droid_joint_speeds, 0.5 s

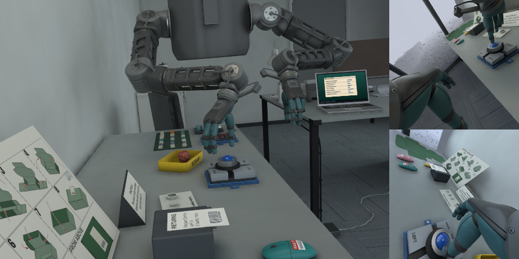R joints 53 11 -74 78 17 -100 107, 578 -43 108, 3 1 -100, 67 -74 1, 74, tips 15 3 125, 24 91 126, 6 92 126, -10 40 66. L joints 7 61 -39 136 16 -73 62, 400 224 132, 1 0 -100, -100 -1 -1, 88, tips 15 5 124, 24 -98 125, 6 -99 125, -10 -40 66. Torso joints 434. Base. Camera 1637 -165 391, -98 4 -21, 6 100 -8

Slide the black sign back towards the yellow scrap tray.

[-0.13, 0.47, 0.21, 0.25, -0.08, 0.13, 0.48, 0.23, 0.000, 0.000, 0.000, 0.000, 0.000, 0.000, 0.000, 0.000, 0.000, 0.000, 0.000, 0.000, 0.00, 0.00, 0.00, 0.00, 0.00, 0.00, 0.00, 0.08, 0.000, 0.000, 0.000, 0.000, 0.000, 0.000, 0.000, 0.000, 0.000, 0.000, 0.000, 0.000, 0.000, 0.000, 0.000, 0.000]
